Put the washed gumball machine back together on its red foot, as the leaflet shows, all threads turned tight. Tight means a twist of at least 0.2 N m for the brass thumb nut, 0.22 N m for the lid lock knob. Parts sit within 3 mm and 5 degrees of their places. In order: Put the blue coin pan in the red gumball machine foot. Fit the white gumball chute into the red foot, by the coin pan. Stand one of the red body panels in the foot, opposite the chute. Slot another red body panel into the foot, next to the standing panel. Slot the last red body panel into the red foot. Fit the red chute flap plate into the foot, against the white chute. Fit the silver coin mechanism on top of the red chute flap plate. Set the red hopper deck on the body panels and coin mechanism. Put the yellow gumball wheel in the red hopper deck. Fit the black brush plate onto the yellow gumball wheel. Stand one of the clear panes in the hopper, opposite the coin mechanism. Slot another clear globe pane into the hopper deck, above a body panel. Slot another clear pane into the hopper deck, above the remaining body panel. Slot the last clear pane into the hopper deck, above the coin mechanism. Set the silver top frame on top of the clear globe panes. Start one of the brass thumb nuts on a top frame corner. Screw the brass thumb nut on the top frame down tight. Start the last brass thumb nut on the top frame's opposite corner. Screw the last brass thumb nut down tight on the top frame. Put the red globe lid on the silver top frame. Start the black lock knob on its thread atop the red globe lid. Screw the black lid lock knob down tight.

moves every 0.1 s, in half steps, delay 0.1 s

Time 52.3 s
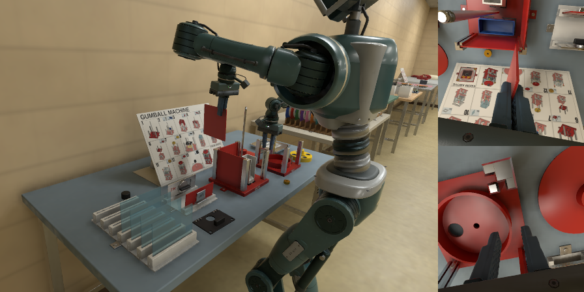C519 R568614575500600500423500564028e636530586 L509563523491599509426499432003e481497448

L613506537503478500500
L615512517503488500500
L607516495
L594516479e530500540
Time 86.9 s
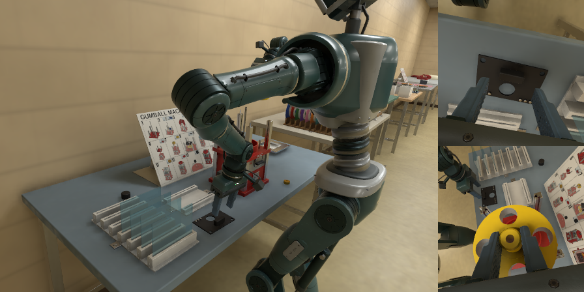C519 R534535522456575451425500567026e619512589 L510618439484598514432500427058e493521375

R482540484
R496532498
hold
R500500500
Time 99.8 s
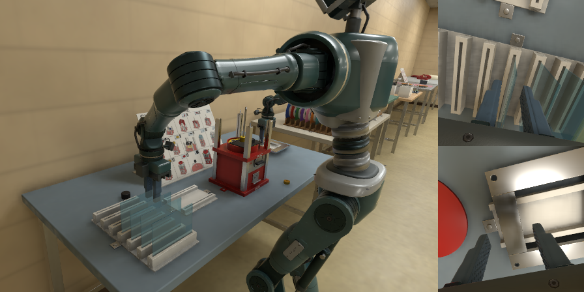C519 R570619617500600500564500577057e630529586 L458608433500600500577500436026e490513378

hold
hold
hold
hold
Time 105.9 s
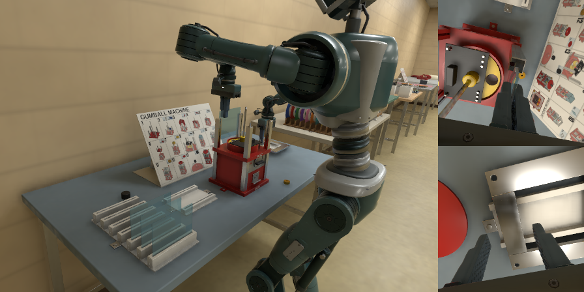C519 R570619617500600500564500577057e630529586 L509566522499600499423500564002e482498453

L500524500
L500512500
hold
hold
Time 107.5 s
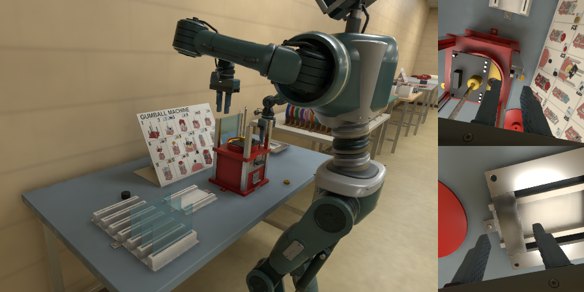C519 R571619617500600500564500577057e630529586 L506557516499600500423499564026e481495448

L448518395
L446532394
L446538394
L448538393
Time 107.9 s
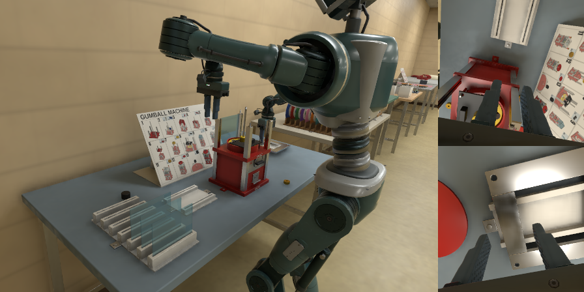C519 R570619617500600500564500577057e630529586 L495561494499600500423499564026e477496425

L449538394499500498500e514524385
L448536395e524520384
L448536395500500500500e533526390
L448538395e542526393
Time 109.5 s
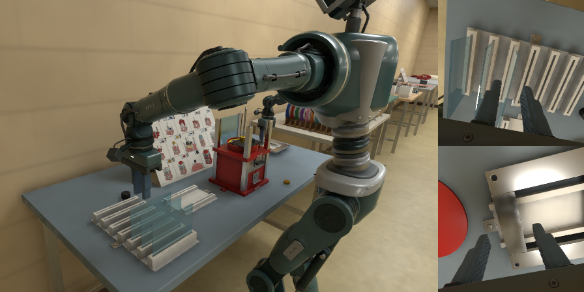C519 R570619617500600500564500577057e630529586 L455596412501600500423500564026e504511363

L499556498
L498546501
L500530500
L501512502
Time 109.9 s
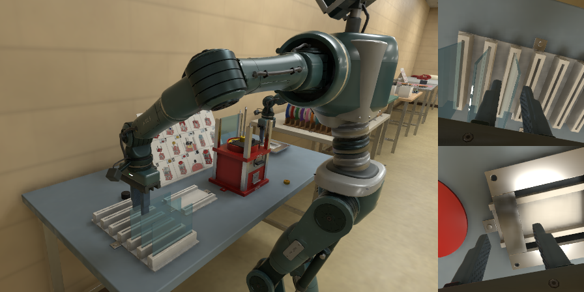C519 R570619617500600500564500577057e630529586 L454607412501600500423501564026e500512367

hold
L500500500
hold
L500500500500500500474
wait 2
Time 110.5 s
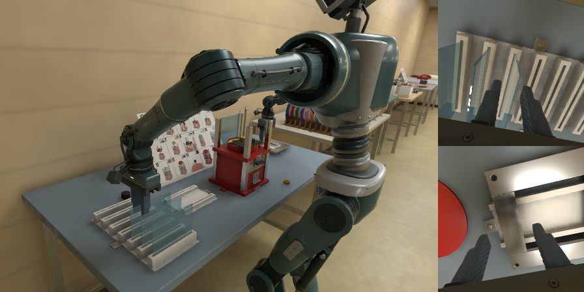C519 R570619617500600500564500577057e630529586 L454608412500600500423500564026e499512367

L500500500
hold
hold
L500486500
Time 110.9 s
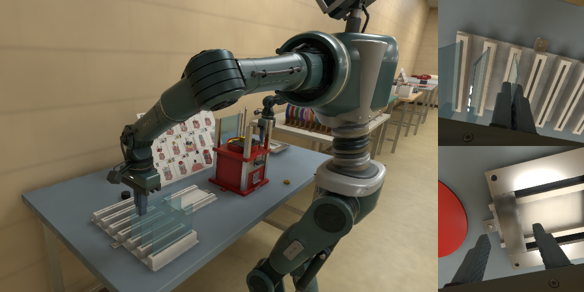C519 R570619617500600500564500577057e630529586 L455608412500600500423500564003e499512367

L500460500
L508438516500508500500
L524428542500522500500
L539428566500538500500
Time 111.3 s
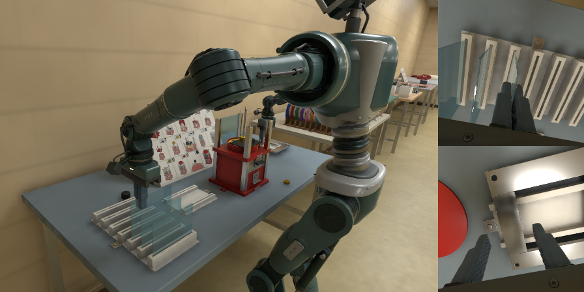C519 R570618617500600500564500577057e630529586 L455601413500600500424500565002e502511365

L549434584500552500500
L554440590502562499500
L552446589502564499500
L550450586502564499500
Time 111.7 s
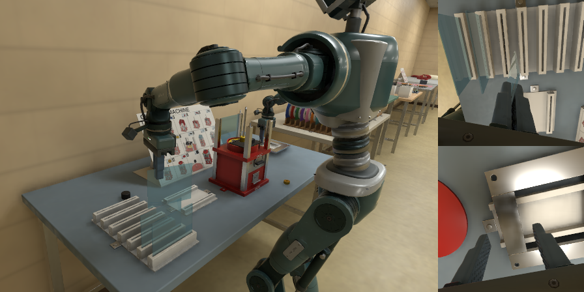C519 R571619617500600500564500577057e630529586 L465586429500600500452500588002e500510366

Re498500501 L549452581500566500500e460484543
L549452581500566500500
L546450581500564500500
L549452584499564498500
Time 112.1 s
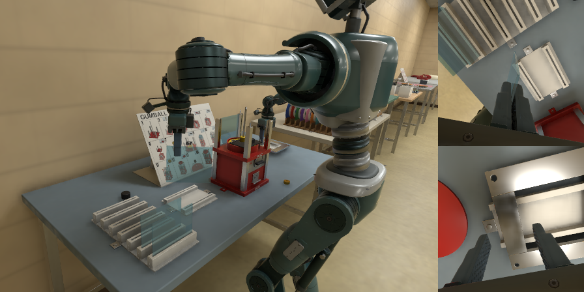C519 R570619617500600500564500577057e630529586 L475575447499600500498500600002e492508375

L550448589502564499500
L552446592502562499500e459464586
L556444594500558500500
L556442596500546500500
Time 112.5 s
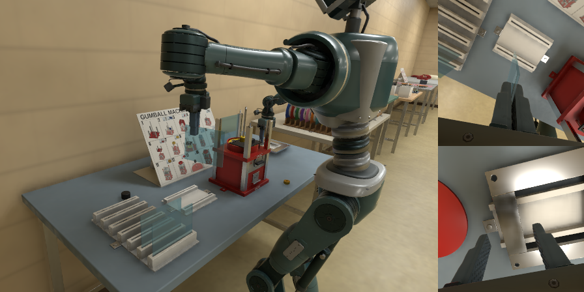C519 R570618617500600500564500577057e630529586 L486565466500600500544500590002e483502391

L557442598502526499500
L557442598502512499500e489454610
L556442596
L553444593
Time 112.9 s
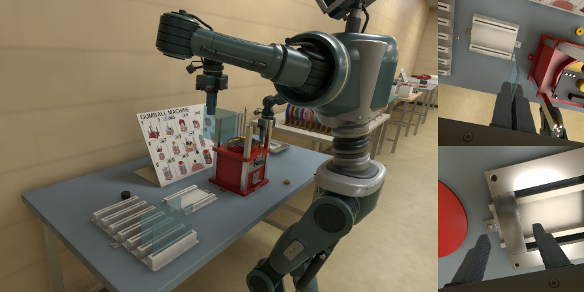C519 R570619617500600500564500577057e630529586 L498552487500600500564500577002e478493414

L549450584
L540458571
L532466554
L522478536e513482538
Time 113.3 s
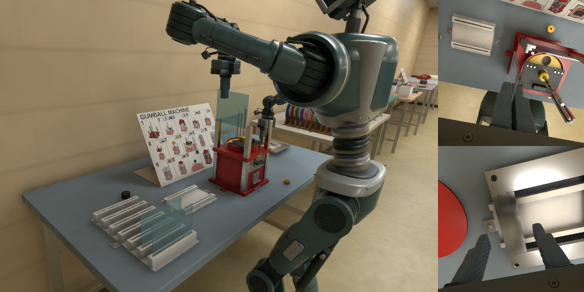C519 R570619617500600500564500577057e630529586 L508541505500600500564500577002e480486435

hold
L501498504
hold
hold
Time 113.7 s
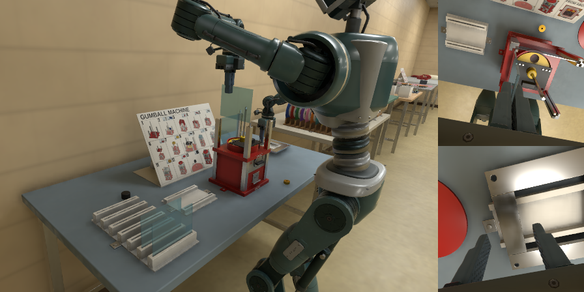C519 R571619617500600500564500577057e630529586 L511539510500600500564500577002e482484440

L497504500
L496508498498500501500
L496514498
L498516501
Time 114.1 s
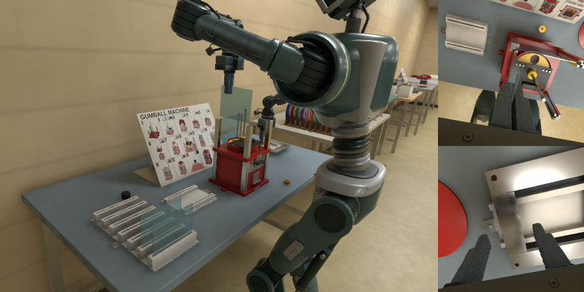C519 R570619617500600500564500577057e630529586 L511539510500600500564500577002e482484440

L500518500
L500522500
L500534500
L498546501
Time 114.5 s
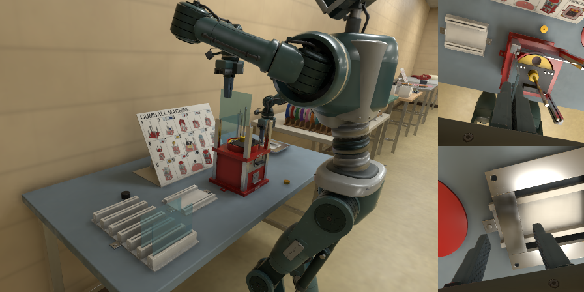C519 R571619617500600500564500577057e630529586 L511543510500600500564501577002e481486440

L498558501e494522502
L498566501e495526507
L500572500e494530505
L500570500
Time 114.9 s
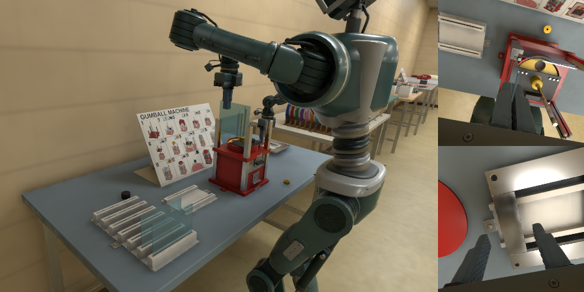C519 R571619617500600500564500577057e630529586 L511555510500600499564501577002e480491442

L498560501
L498548501
L498534501
L500524500
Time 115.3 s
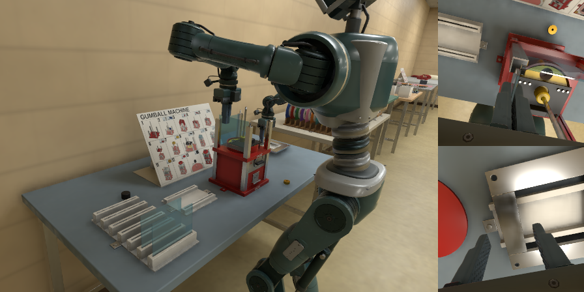C519 R570618617500600500564500577057e630529586 L511568510500600499564500577002e479498443

L500512500
hold
hold
L500500500500500500524
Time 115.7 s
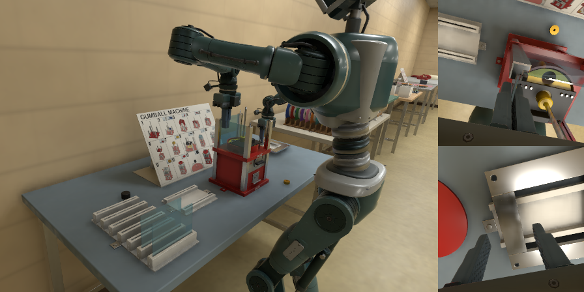C519 R570619617500600500564500577057e630529586 L511572510500600500564500577002e479499443

hold
hold
hold
hold
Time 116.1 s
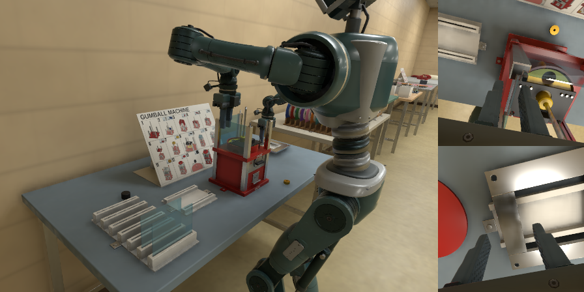C519 R570619617500600500564500577057e630529586 L511572510500600500564500577026e479500443

hold
L500482500
L500448500
L492426484500492500500e500458472
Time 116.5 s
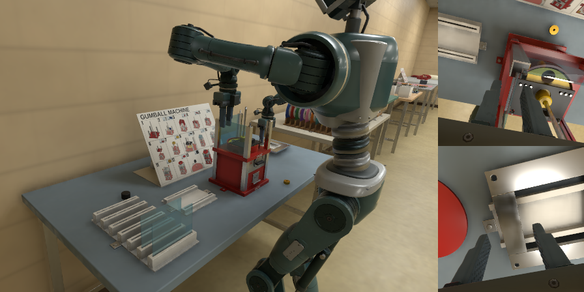C519 R570619617500600500564500577057e630529586 L511569510500600500564500577026e479499443

L478424451500478500500e496456439
L462452420500468500500e491474407
L453492399500460500500
L451524390499454498500
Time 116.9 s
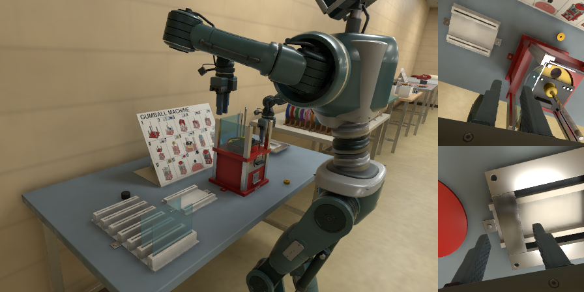C519 R571618617500600500564500577057e630529586 L505556498500600500550500587026e478491431

L451538387499450498500
L451542387497448500500
L451542390498446501500e529530381
L451542390500444500500e542534378
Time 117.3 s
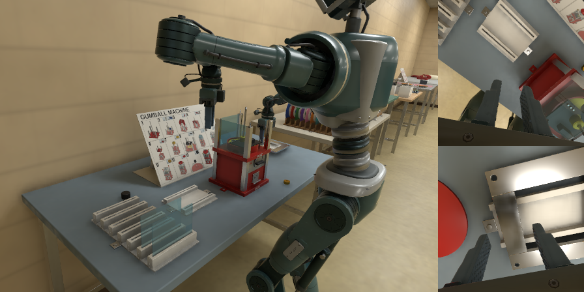C519 R570619617500600500564500577057e630529586 L494564474500600500515500599026e479498404

L449540391500444500500e551536383
L451542390499444498500
L451542390498444501500
L451542390498446501500
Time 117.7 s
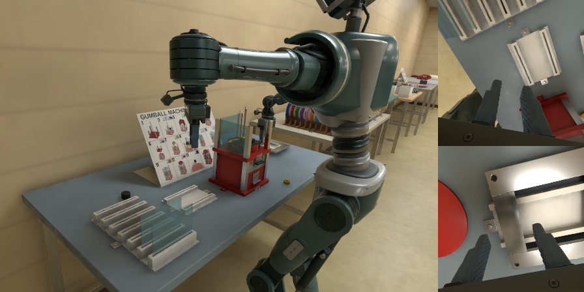C519 R570619617500600500564500577057e630529586 L484573450501600500473500596026e489505378

L448540390500448500500
L448542390500450500500e574528439
L449542391498454501500
L450544396498458501500
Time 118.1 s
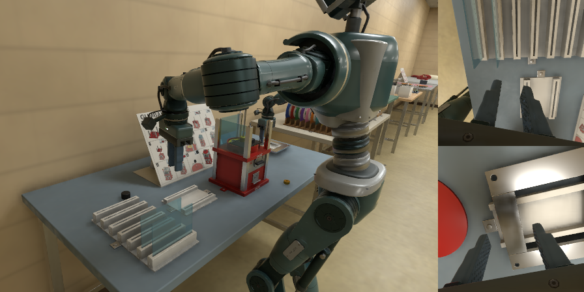C519 R570619617500600500564500577057e630529586 L473582426500600501439500579026e505511362

L454548400500466500500
L464554418500476500500
L476558445
L484560471
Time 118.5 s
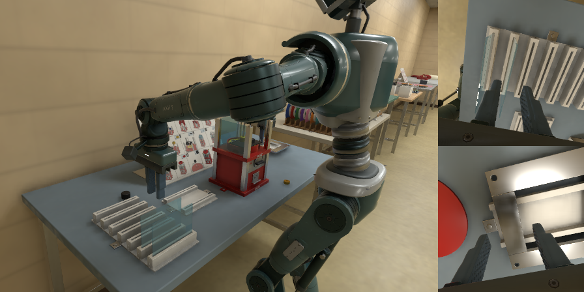C519 R570618617500600500564500577057e630529586 L464593407501600501423500564026e514514356

L494562489
L499558498
L500548500
L500530500
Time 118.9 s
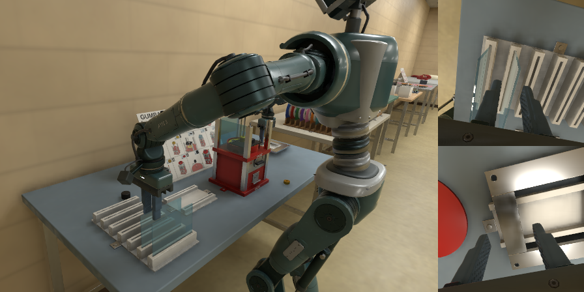C519 R571619617500600500564500577057e630529586 L463605405500600500423500564026e510513358

L500514500
hold
hold
hold
L500500500500498500474
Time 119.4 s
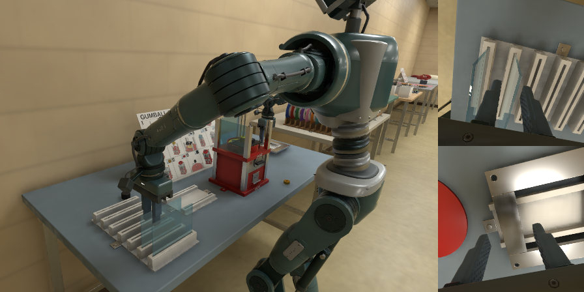C519 R570619617500600500564500577057e630529586 L463608405500600500423500564026e508512360

hold
L500500500500500500500
hold
hold
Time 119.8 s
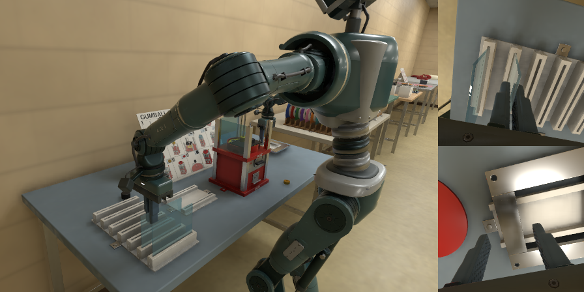C519 R570619617500600500564500577057e630529586 L463608405500600500423500564003e508512360

hold
L500486500
L501460502
L507436512500504500500
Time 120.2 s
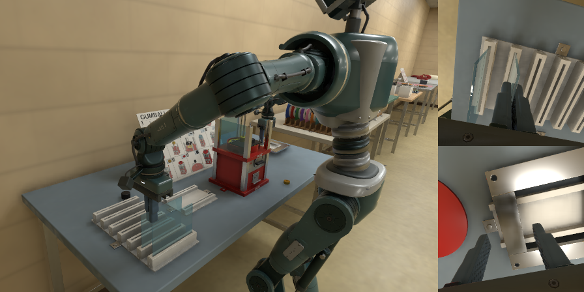C519 R570619617500600500564500577057e630529586 L463606404500600500423500564003e508512359

L520422533500510500500
L534418555500516500500
L544418570500520500500
L551420577499524498500
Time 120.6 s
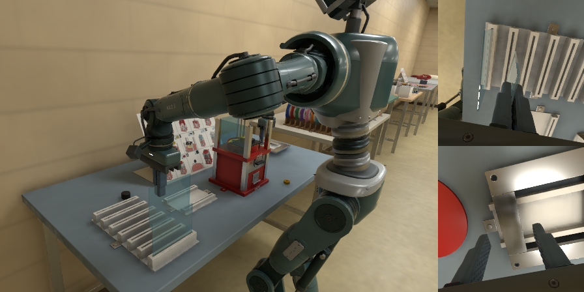C519 R570619617500600500564500577057e630529586 L468590413499600500429500570002e513512356

L553422580500528497500
L552424582502530499500
L552424582500530500500
L552424582499532498500
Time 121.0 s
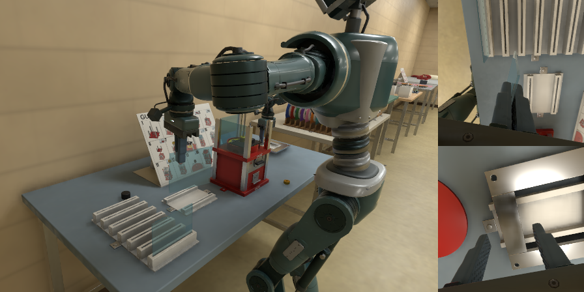C519 R570619617500600500564500577057e630529586 L479573430499600500444499583002e509511359

L553424580500534497500
L553424580502534499500
L552424582500536500500e436462573
L552424582500536500500e438452585
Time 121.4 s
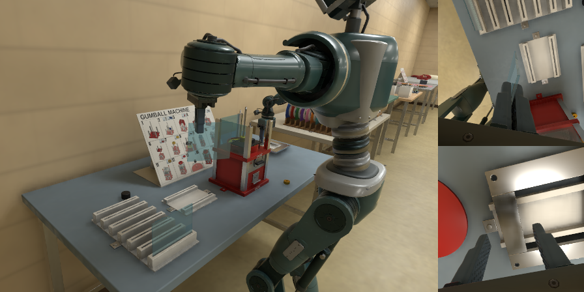C519 R570619617500600500564500577057e630529586 L490556447500600500466500594002e496508370

L552424582502536499500e447444590
L553424580500536497500
L553424583502536499500
L551430587500538500500
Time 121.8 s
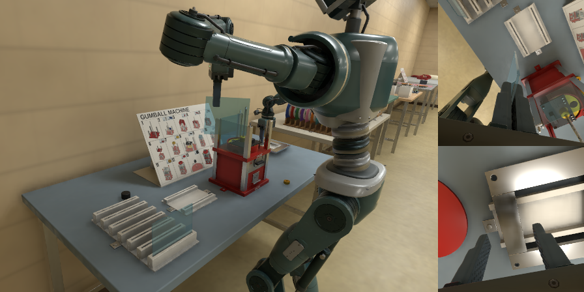C519 R570619617500600500564500577057e630529586 L502540465500600500493500600002e484496389

L552438592500538500500
L552446597502536499500e494448619
L551456603502534499500e505452620
L548468608502534499500e512464622
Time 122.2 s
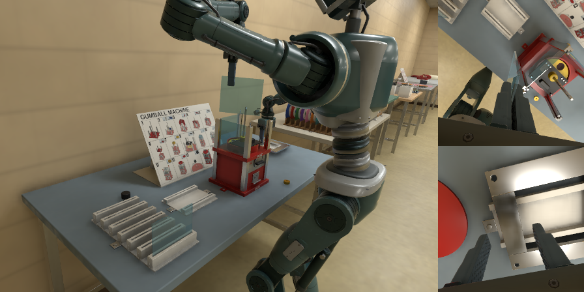C519 R570619617500600500564500577057e630529586 L513527485500600500520500598002e480484415

L546480612502534499500e519478624
L544490614503532500500e527488621
L543498615503530500500e536492616
L543506615503528500500e543500612
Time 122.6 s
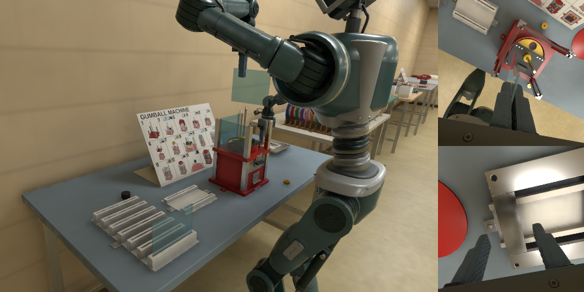C519 R570619617500600500564500577057e630529586 L523523509500600499543500590002e484478441

L541516616501526502500e549508607
L537532604500524500500e547518591
L529550582502520499500
L517560556503514500500
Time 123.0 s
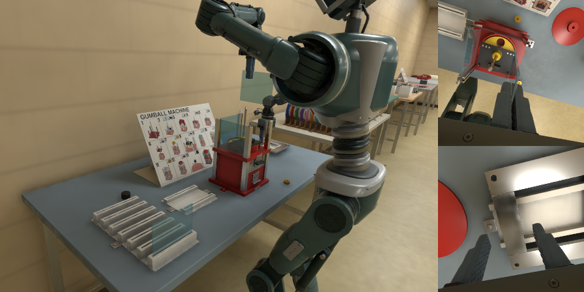C519 R571619617500600500564500577057e630529586 L532528532500600499560501580002e495479464

L506560529503508500500
L500544510
L498520501
hold
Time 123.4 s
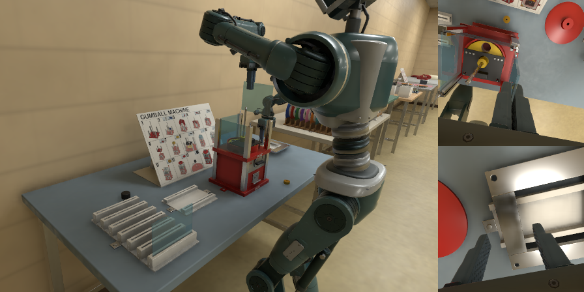C519 R570619617500600500564500577057e630529586 L534538537500600500564500577002e497486471

hold
L500504500498500501500
L500508500
L500514500
L499518498
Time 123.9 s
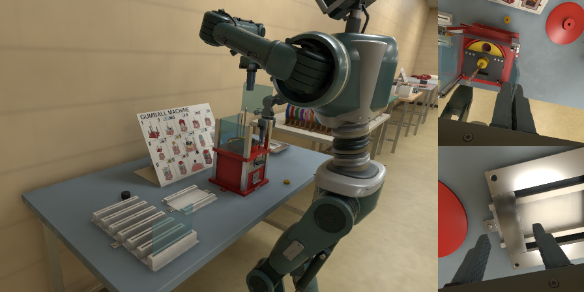C519 R570619617500600500564500577057e630529586 L534539537500600500564501577002e497487472

L499520498
L500522500
L500532500e498508501
L500544500
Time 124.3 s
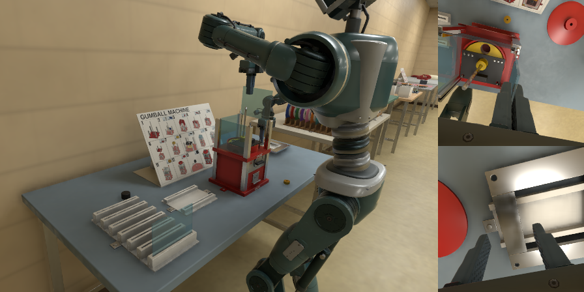C519 R570619617500600500564500577057e630529586 L534543537500600500564500577002e496489472

L500558500
L500568500
L500572500
L500570500
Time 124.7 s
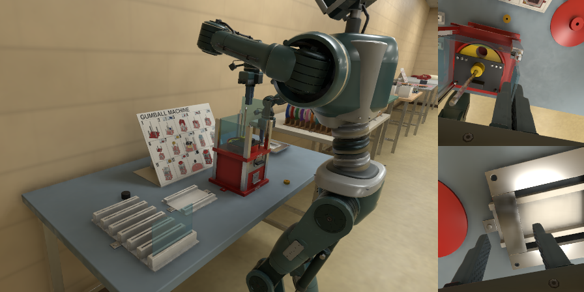C519 R570619617500600500564500577057e630529586 L534555537500600500564500577002e495494473

L500562500e499526506
L500552500
L500536500
L497524500
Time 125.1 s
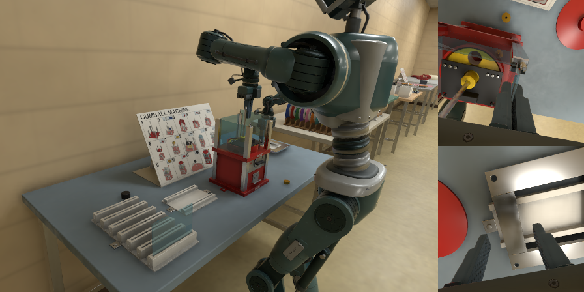C519 R570618617500600500564500577057e630529586 L534569537500600500564500577002e495500474

L500512500
L500504500
hold
hold
L500500500500500500524
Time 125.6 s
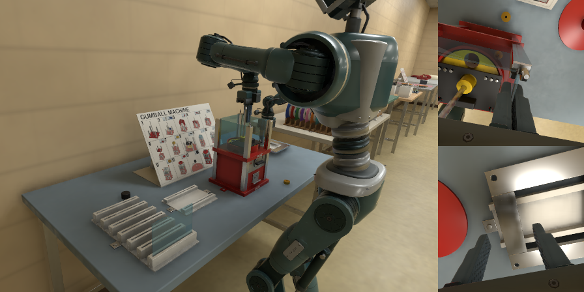C519 R570619617500600500564500577057e630529586 L534572537500600499564500577002e495502474

hold
hold
hold
hold
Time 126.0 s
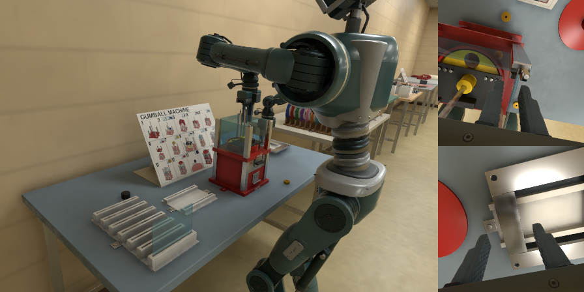C519 R570619617500600500564500577057e630529586 L534572537500600499564500577026e495502474

hold
L500482500
L500452500
L491424492500496500500
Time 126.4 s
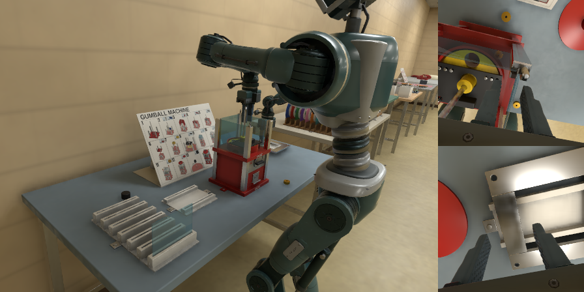C519 R570619617500600500564500577057e630529586 L534571537500600499564500577026e495502474

L478408479500488500500e486448470
L456420459500480500500e472448448
L432452437500474500500
L421484417500472500500
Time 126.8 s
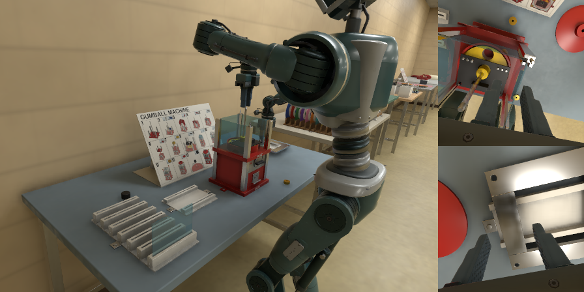C519 R571619617500600500564500577057e630529586 L529554533500600500557500582026e492492467

L425504406500470500500
L436518400498466501500e458502395
L443526396497464500500e466504393
L452530394499464498500e474512389
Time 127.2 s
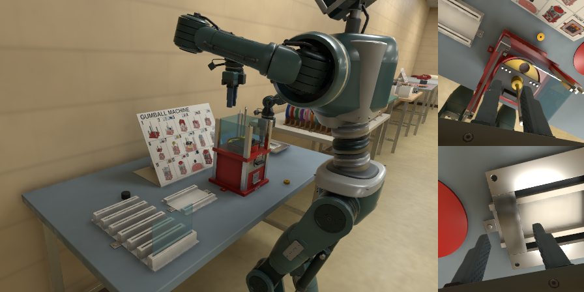C519 R570618617500600500564500577057e630529586 L513553513500600500538500593026e481492446

L457534391499462498500e483520387
L461536390498462501500e490522381
L462536391498462501500e500526381
L462536391499460498500e513524380
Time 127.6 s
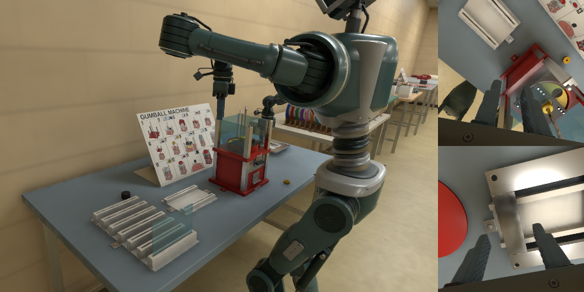C519 R570619617500600500564500577057e630529586 L504560490500600500511500599026e477495420

L462536391499460498500
L462534391498460501500
L464534390498460501500
L462536391500460500500
